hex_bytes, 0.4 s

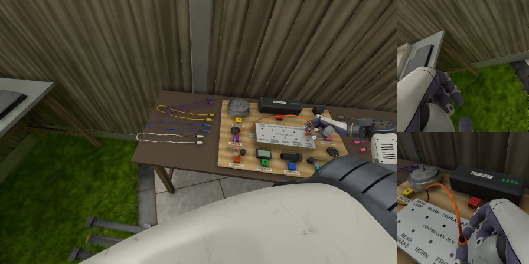R 493 576 395, -67 74 -9, -12 0 99, 2, tips 17 35 106, 18 58 108, 6 46 62, -10 43 56, -22 42 51. L -563 337 66, 0 100 0, 37 0 -93, 10, tips 17 -29 107, 18 -65 108, 6 -43 74, -10 -40 66, -21 -40 59. Base. Head -22 55. Camera 1474, 0 82 57, 100 0 0

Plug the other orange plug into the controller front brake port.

7F680480B800800800FFF7FC7CD8277F3833827800800800800800800800800800800800800800800800E53800800800800800800800800800800800800800800800800800800800800
